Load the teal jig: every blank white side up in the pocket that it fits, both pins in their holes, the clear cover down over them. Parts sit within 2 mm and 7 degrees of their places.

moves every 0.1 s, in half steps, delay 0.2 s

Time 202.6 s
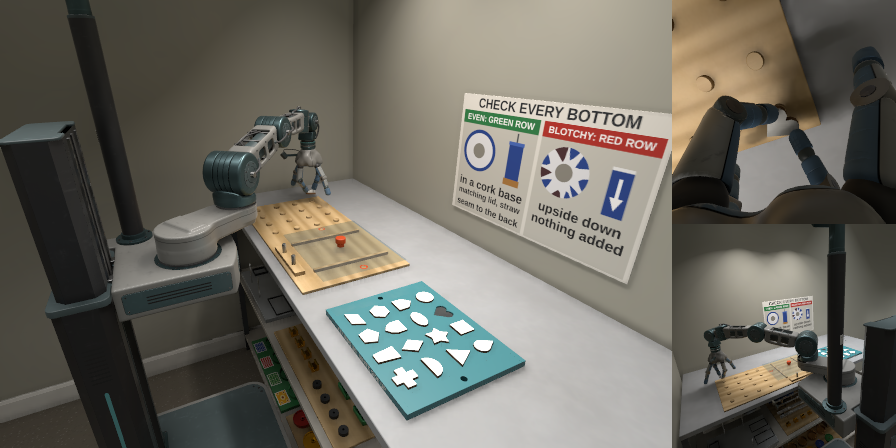C523 R469623626501600500565500576024t500478657i599500655m500522658r401500655e448555557

R507480487500508500500e510484487
R519472459500514500500
R535470428498522501500
R551472395501532502500
R560480370501538502500
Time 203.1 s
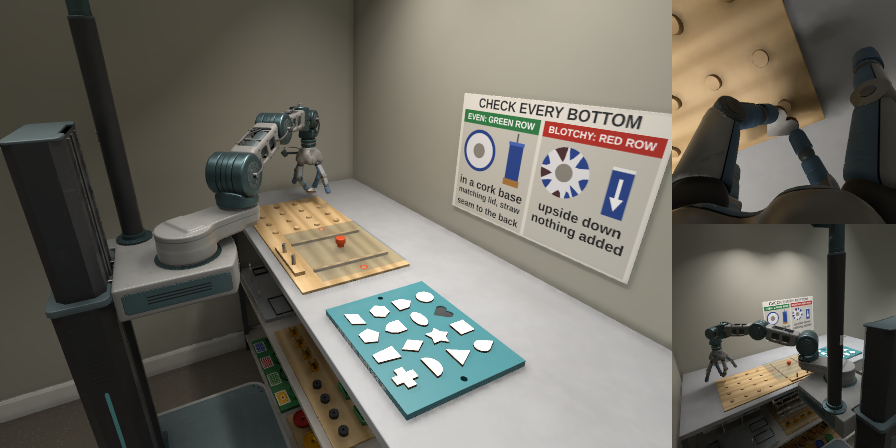C523 R472619621501600500571499570024t500478657i599500655m500522658r401500655e453546549

R566488355498542501500
R568494351498542501500
R568500351498542501500e540448383
R568500348498542501500
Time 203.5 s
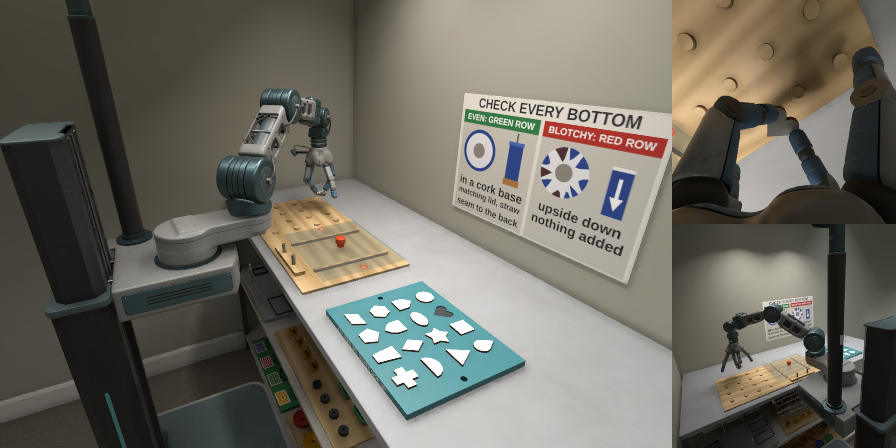C523 R487615590501600501590499544024t500478657i599500655m500522658r401500655e462528525

R570500347498542501500
R569500350498542501500
R569500353498542501500
R571500351498544501500
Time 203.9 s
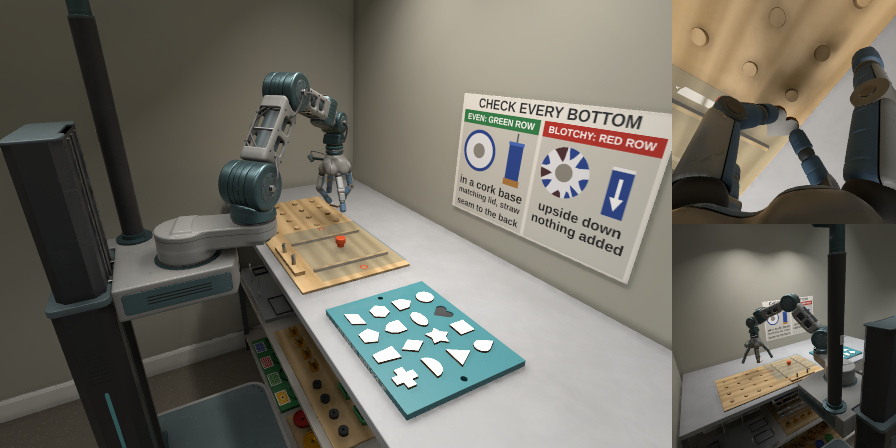C523 R500615562501600501598499519024t500478657i599500655m500522658r401500655e469519502

R571502351498544501500
R569502353498542501500
R569502350498542501500
R569504350500542500500
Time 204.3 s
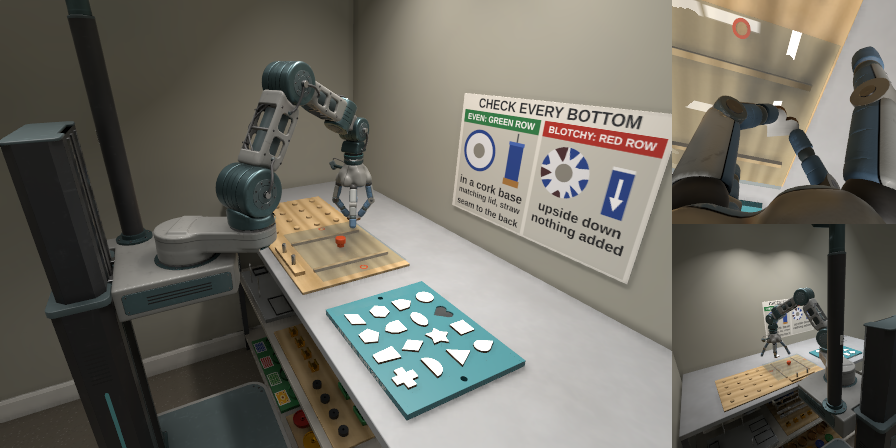C523 R515616531500600500599500487024t500478657i599500655m500522658r401500655e473514482

R569506353500542500500e520502423
R569508353498542501500e524508427
R569510353497542500500e527512432
R569510353499542498500
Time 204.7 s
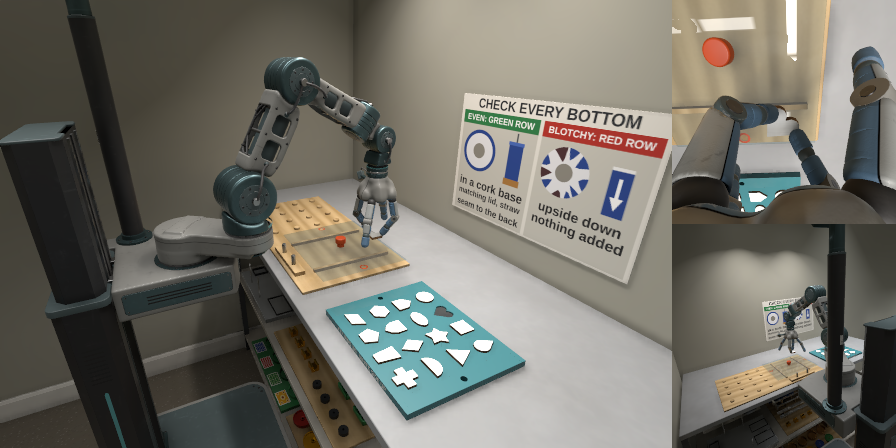C523 R529617500500600501590501457024t500478657i599500655m500522658r401500655e477514466

R569512353500542500500
R569516353500542500500
R567520357499542498500
R564522362499540498500
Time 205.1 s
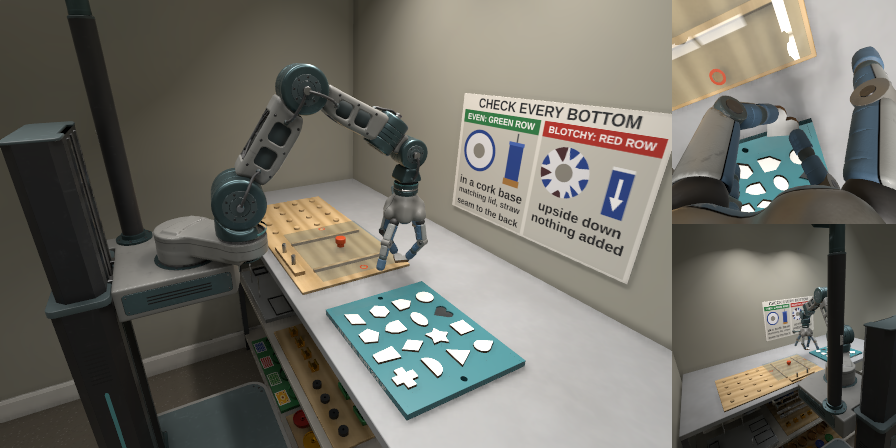C523 R544619468499600501573501432024t500478657i599500655m500522658r401500655e485518452

R553522383499536498500
R544524408499528498500
R529518443499518498500
R515512470499510498500
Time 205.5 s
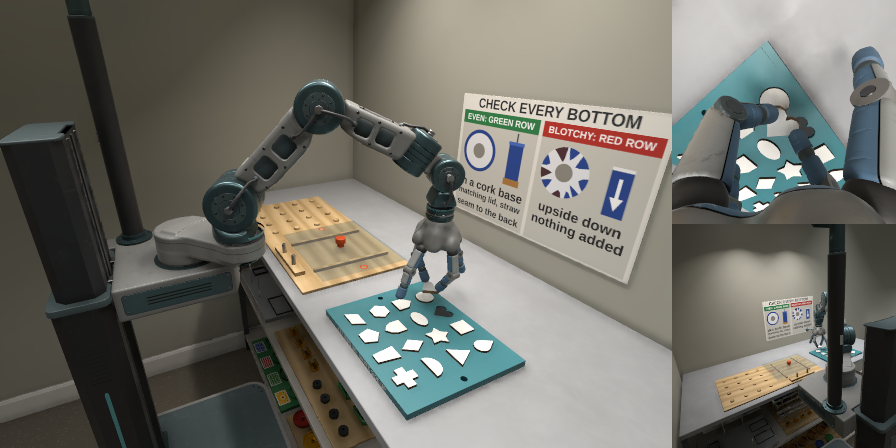C523 R557624441499600501551501414024t500478657i599500655m500522658r401500655e494526442

R507506489499504498500
hold
hold
hold
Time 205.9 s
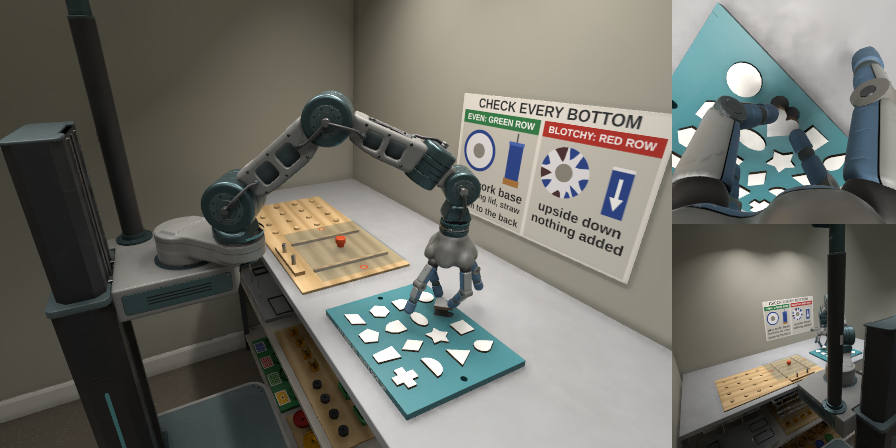C523 R560626435500600500545500411024t500478657i599500655m500522658r401500655e496529440

hold
hold
R501514502500502500500
R502526503
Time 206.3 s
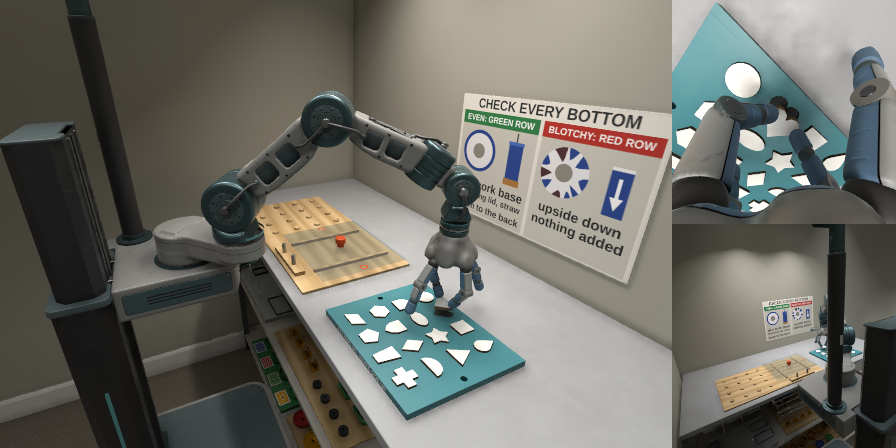C523 R560626435500600500545500411024t500478657i599500655m500522658r401500655e496528440

R502526503500502500500
R501516502
R500510500
R500508500
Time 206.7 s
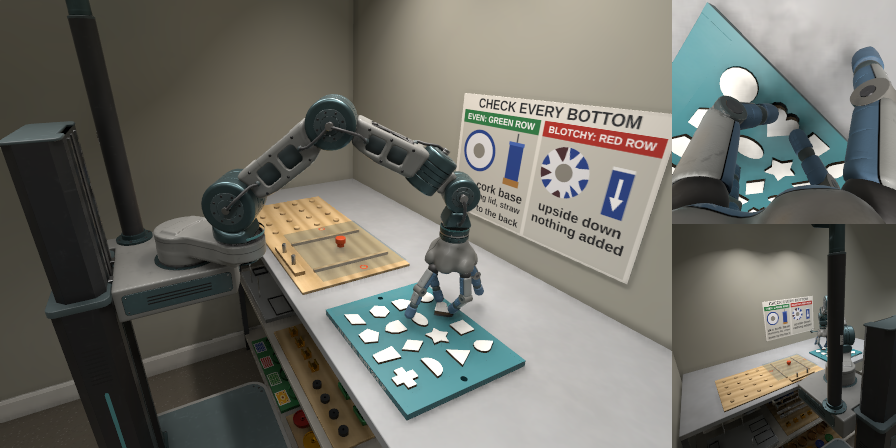C523 R560631436500600500544500410024t500478657i599500655m500522658r401500655e498530440

R499508498
hold
R500504500
hold
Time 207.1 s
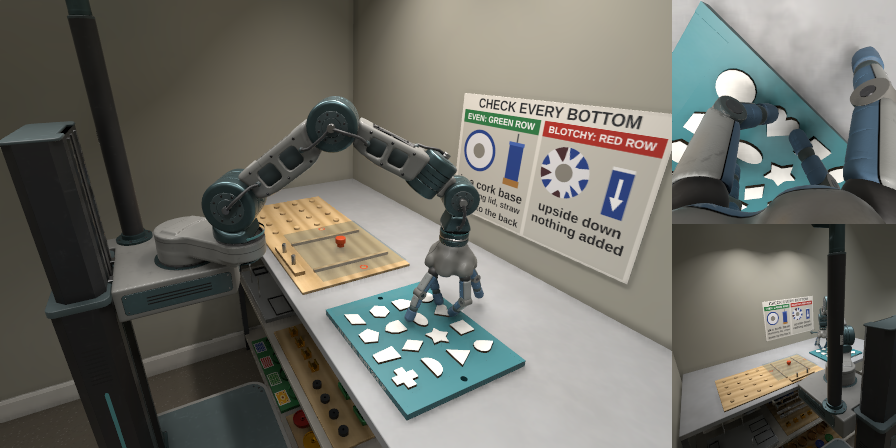C523 R560632436500600500544500410024t500478657i599500655m500522658r401500655e498531440

hold
Rt500509496i503500498m500485493r499500499
Rt500504498i511500493m500492496r489500494
Rt500498500i521500486m500501499r479500487
Rt500496500m500505500
Rt500496500i514500490r486500490
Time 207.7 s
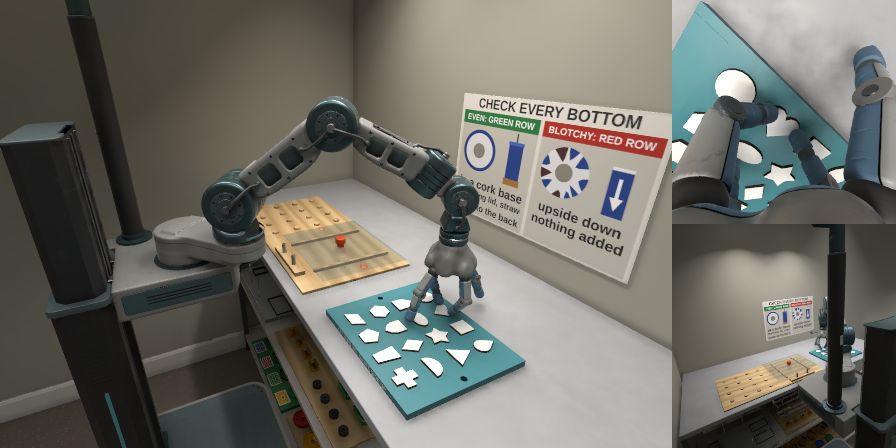C523 R561632436500600500544500410025t500478657i605500652m500521658r396500653e498531440

Rt500495500i508500493m500506500r491500493
hold
Rt500499500m500504500
R500496500m500501500
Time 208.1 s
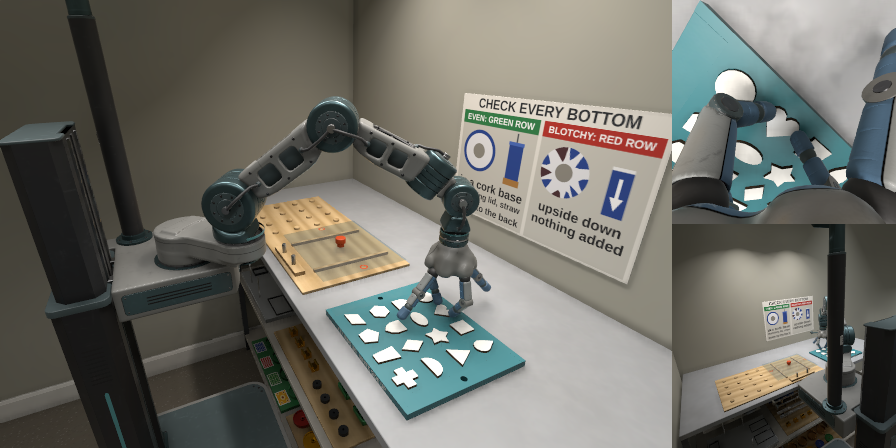C523 R561632436500600500544500410033t500473657i622500640m500526657r378500640e498531440

R500488500t500504499i499500501m500493498r501500500
R500474500t500501500i500500499m500498500r499500499
R498458501t500503499i499500500m500496498r501500500
R500454500t500499501i501500499m500502501r499500499
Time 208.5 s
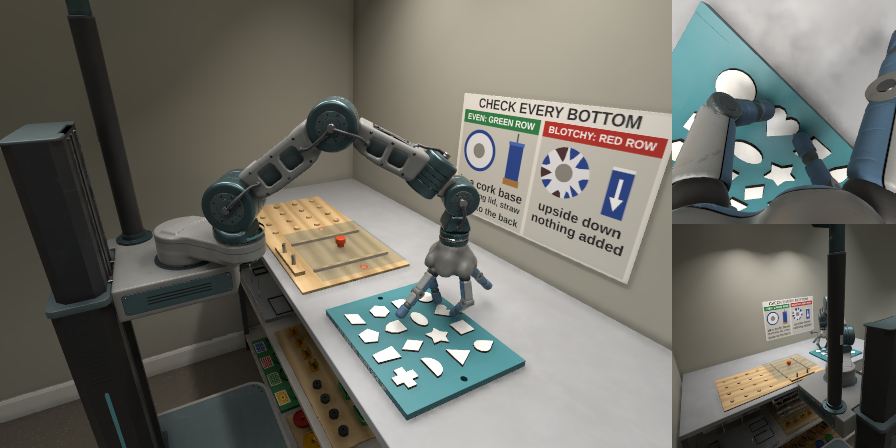C523 R561631436500600500544500410032t500474657i624500639m500525656r377500639e497530440

R500466500
R500482500
hold
R500498500
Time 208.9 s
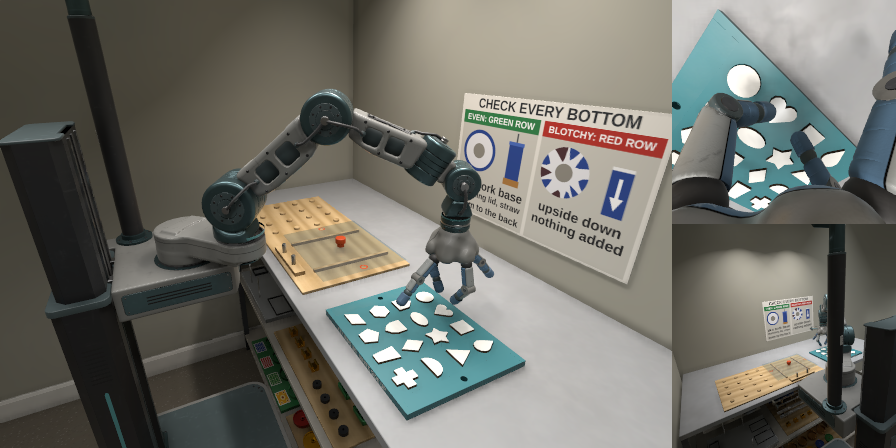C523 R560623436500600500544500410032t500474657i624500638m500525657r376500638e495527441

hold
hold
Rt500497501i498500501m500504501r501500501
Rt500481505i491500507m500520506r508500507
Rt500462507i481500514m500538506r519500514
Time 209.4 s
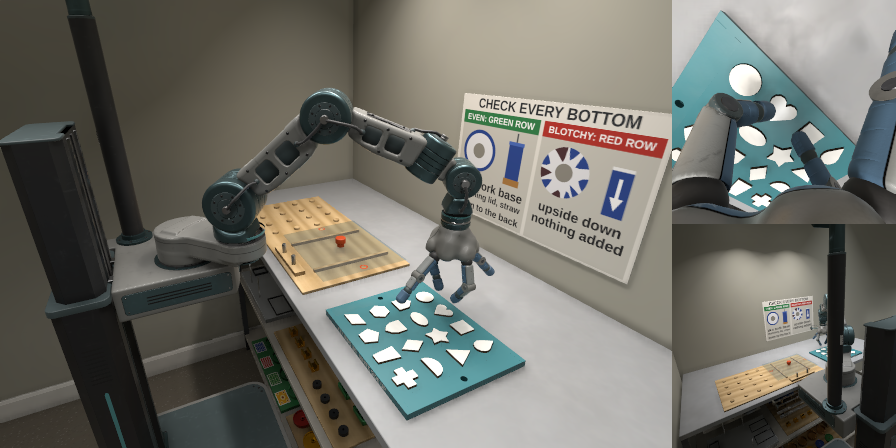C523 R560622436500600500544500410034t500473658i624500638m500526657r376500638e495527441

Rt500447501i475500516m500555501r526500517
Rt500458498i477500514m500548497r524500514
Rt500470493m500534494
Rt500485495m500517495
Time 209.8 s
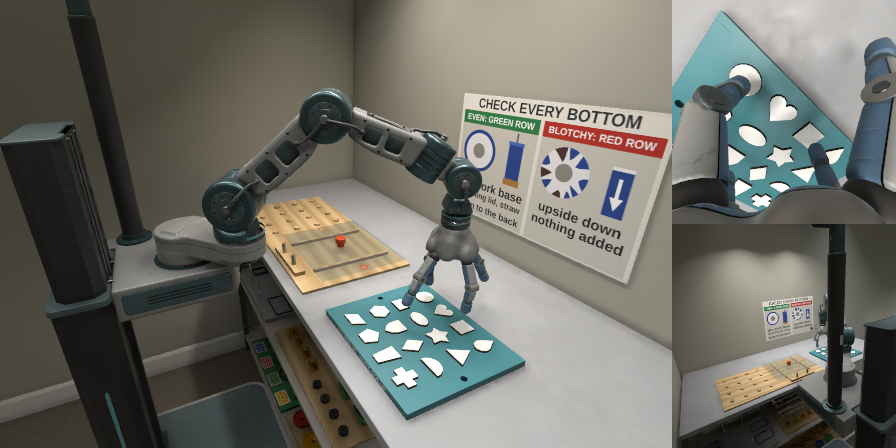C523 R560622436500600500544500410145t500418662i599500655m500582661r402500656e495527441

Ri497500501m500508497
Rr501500500
R497498500t500511500i488500500m500489500r512500500
R493498503i488500500e492498493
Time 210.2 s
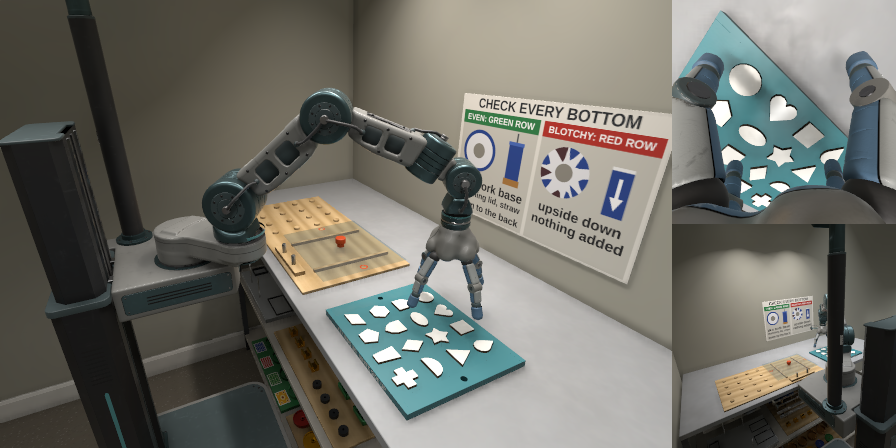C523 R560622436500600500544500410160t500407658i593500658m500593658r407500658e495527441

R480494511500498500500t500511500i489500500m500489500r511500500
R467490519500494500500t500510499i490500499m500491499r510500499
R453484530500492500500t500511499i489500499m500490499r511500499
R439482539500490500500t500511500i489500500m500490500r511500500
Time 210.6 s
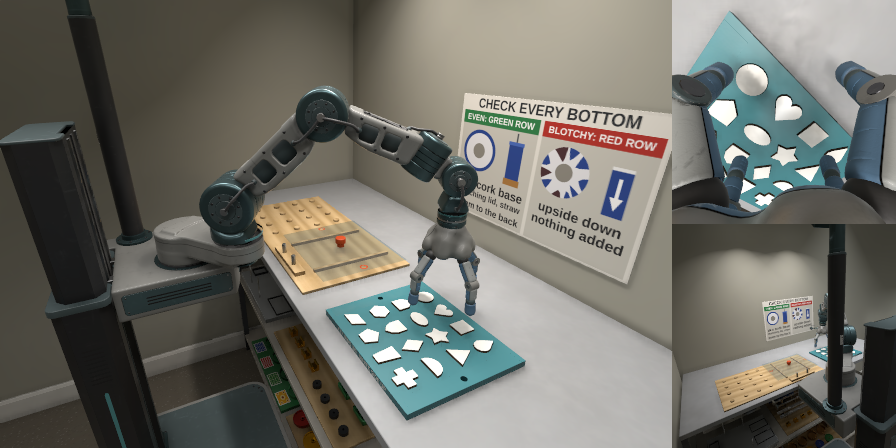C523 R555621439500600500547500412136t500424658i578500658m500578658r422500658e492524440

R430480541501490502500t500512500i488500500m500489500r512500500
R424480543501490502500t500512500i487500500m500488500r512500500
R424482546501488502500t500512500i488500500m500489500r512500500
R422484547500488503500t500512500i488500500m500489500r512500500
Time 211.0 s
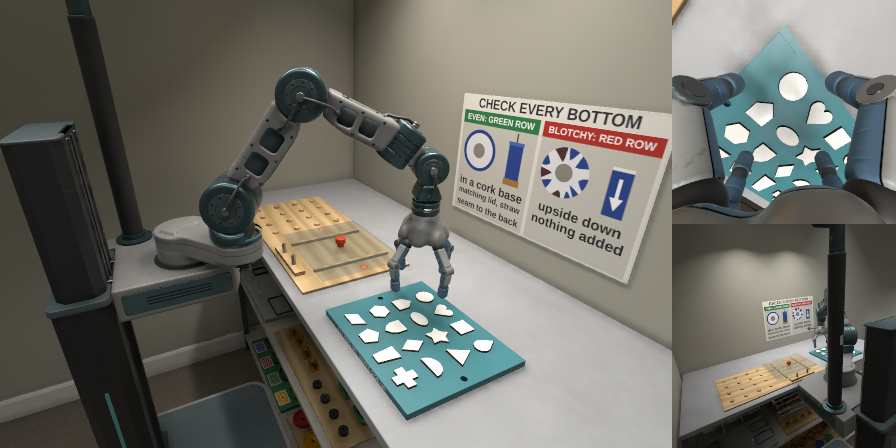C523 R543617446501600500552500415111t500437658i566500658m500567658r434500658e480515443

R424486546500490503500t500512500i488500500m500489500r512500500
R422488547501490502500t500512500i488500500m500488500r512500500
R422490547500488500500t500512500i488500500m500488500r512500500
R422494547498488501500t500512500i488500500m500488500r512500500
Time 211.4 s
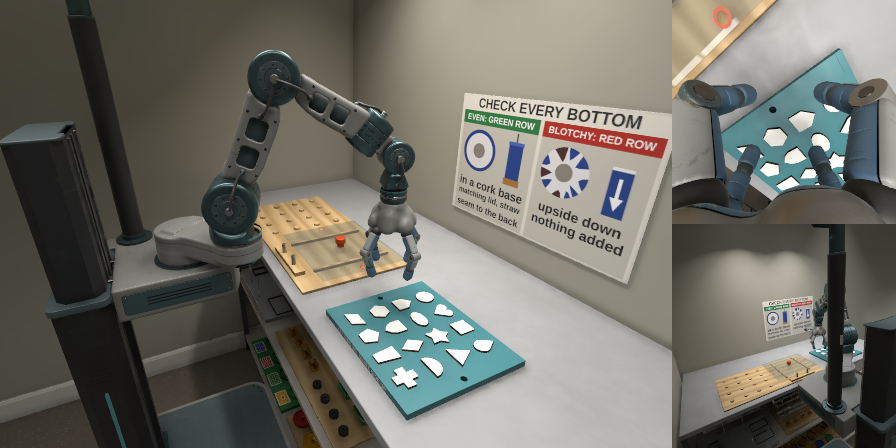C523 R526614456500600500559500419084t500451658i552500658m500554658r448500658e467509446

R425496547500488503500t500512500i488500500m500487500r512500500
R425498547501488502500t500512500i488500500m500487500r513500500
R422500547501490502500t500512500i488500500m500487500r513500500e451492493
R422504547501490502500t500508500i488500500m500487500r513500500e456494489
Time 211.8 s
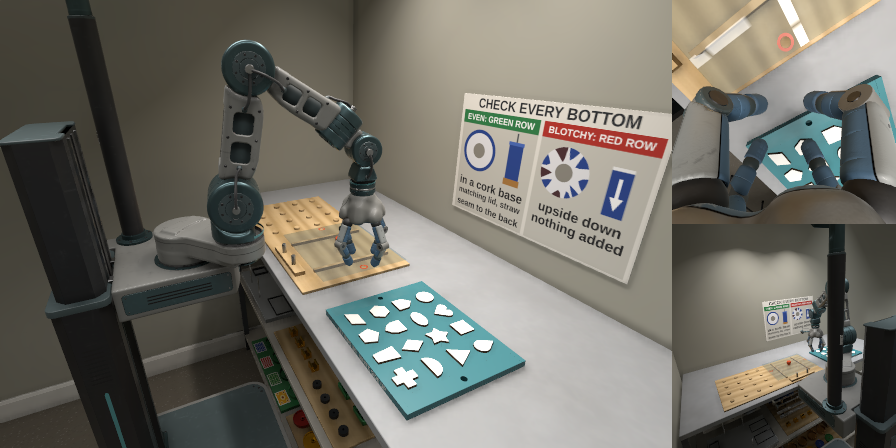C523 R508613467501600500566499425051t500468658i537500658m500538658r464500658e454505447

R423506544501490502500t500506500i489500500m500488500r511500500e463498483
R421506545500488503500i494500500m500494500r506500500e471500477
R421506545500488503500i499500499m500498499r502500499e478500476
R423508544501488502500t500505498i494500497m500494497r506500497e484500480
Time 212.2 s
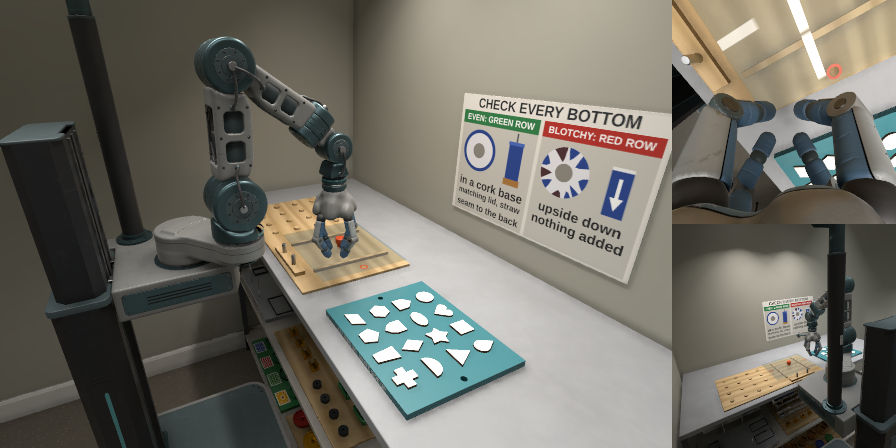C523 R491614476500600499572499431031t500476658i526500658m500526658r475500658e446504443

R424510543501490502500t500501500i498500500m500498500r501500500e490498485
R423512541501490502500
R430512538501490502500r499500501
R444512532501490502500
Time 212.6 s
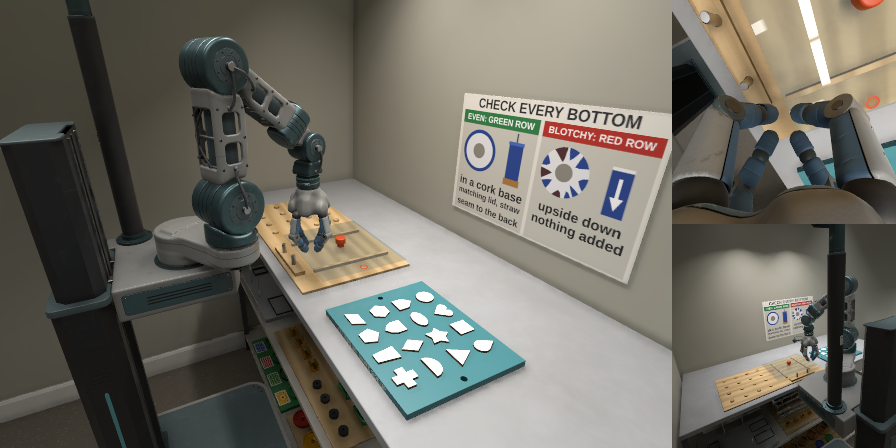C523 R477616484500600500577499436027t500477657i523500657m500524657r477500657e444504440

R460510524
R474506513501496502500
R488504507
hold
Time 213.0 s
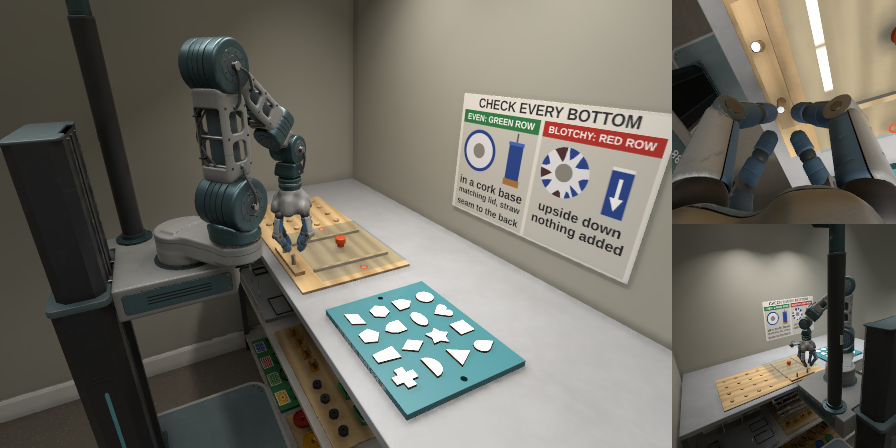C523 R467618489500600500580500440028t500477658i524500658m500524658r476500657e444504441

hold
hold
R500514500
R501528502
R501534502
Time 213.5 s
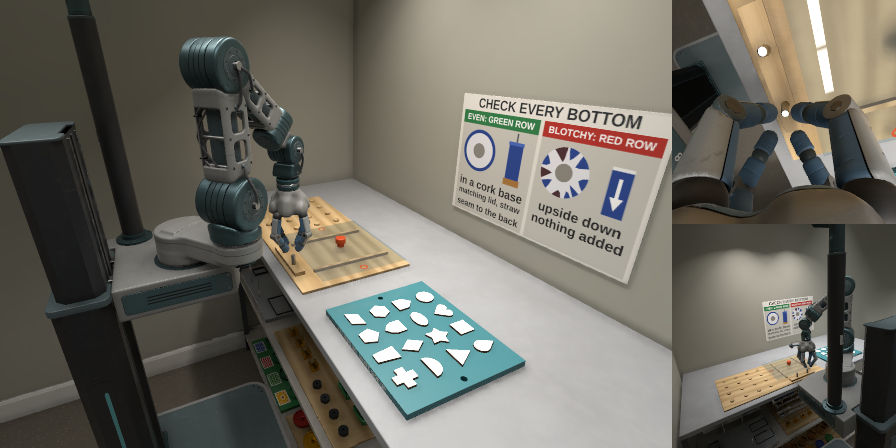C523 R467620489500600500580500440028t500477658i524500658m500524658r476500657e444504443

R503532500
R502526499e505510519
R500518500
R499510498
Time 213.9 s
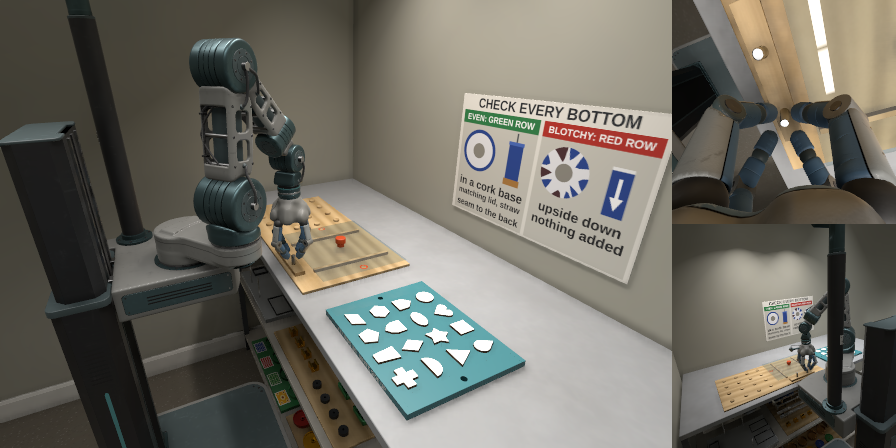C523 R468626490500600500580500440028t500477658i524500658m500524658r476500657e447505449

R501506502
hold
hold
Rt500505500i495500500m500494500r505500500
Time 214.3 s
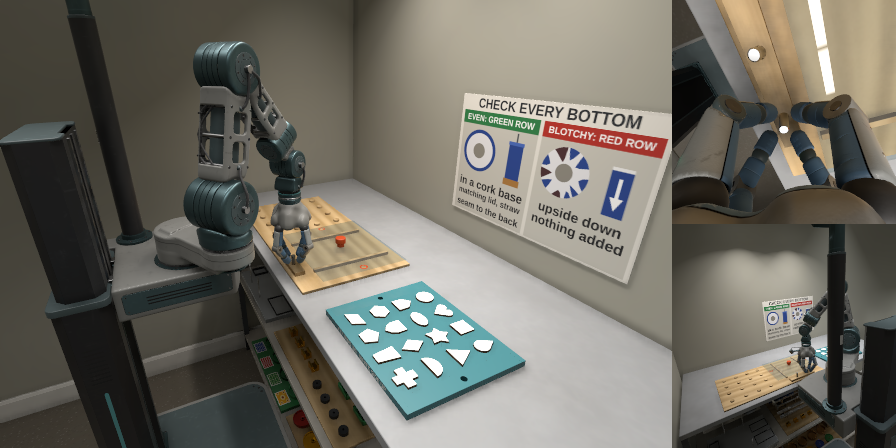C523 R467628490500600500580500440028t500477658i524500658m500524658r476500657e447506450

hold
Rt500506500i495500500m500494500r505500500
Rt500506500i495500500m500494500r505500500
Rt500505500i495500500m500494500r505500500
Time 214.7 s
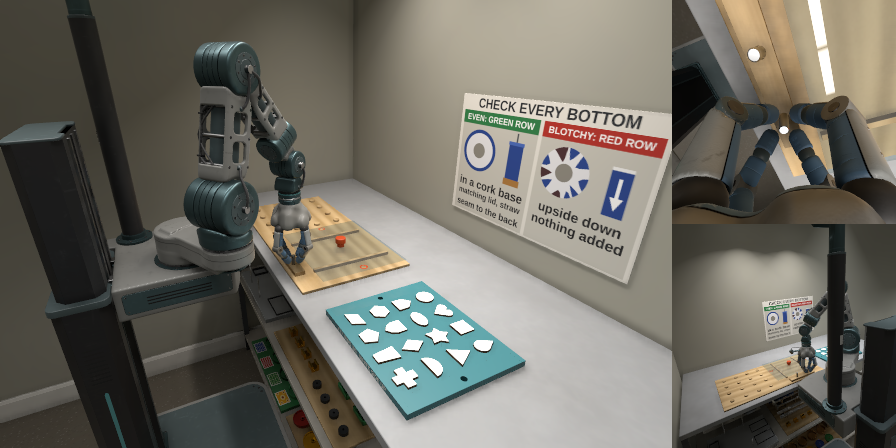C523 R467628490500600500580500440019t500481658i520500658m500520658r480500657e447506450

Rt500506500i495500500m500494500r505500500
Rt500506500i495500500m500494500r505500500
Rt500501499i495500500m500499499r505500500
Rt500502498i499500499m500496498r501500499
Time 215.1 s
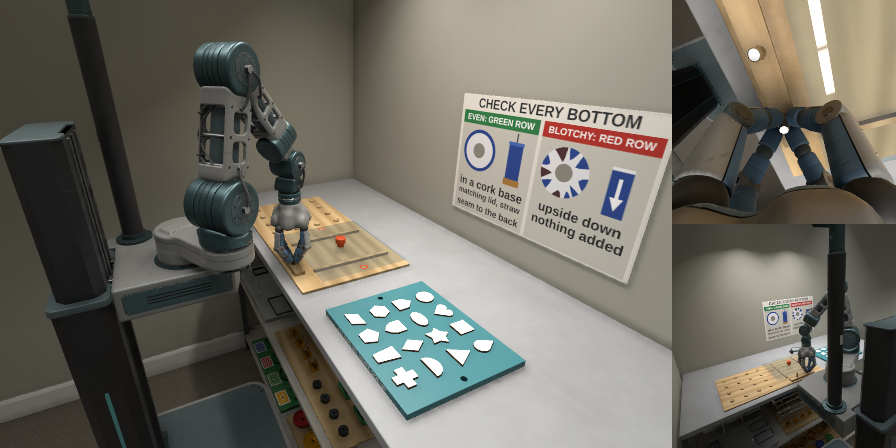C523 R467628490500600500580500440009t500487658i515500658m500515659r485500658e447506450

Rt500507496i493500495m500489494r508500495
Rt500512495i486500492m500482491r514500492
Rt500514493i481500489m500478488r519500489
R500498500i482500490m500479488r518500490
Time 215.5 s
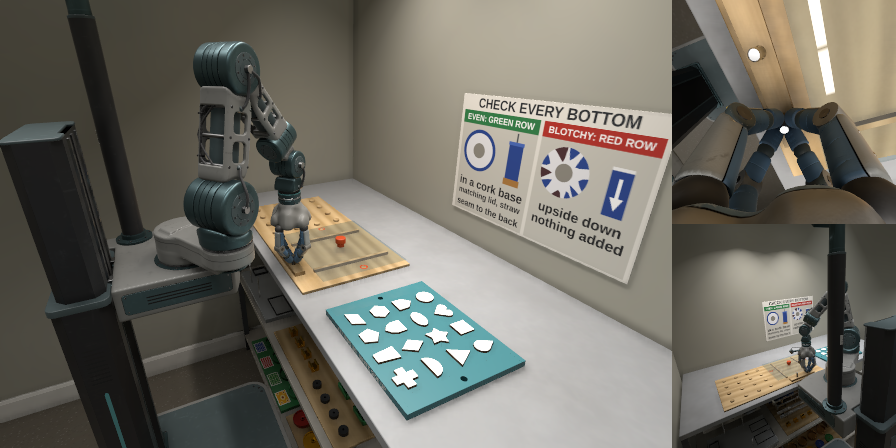C523 R467628490500600500580500440007t500488658i513500657m500514658r487500657e447506450

R500486500e489502486
R500474500e481502477
R499470498e480500475
R500472500e483500478
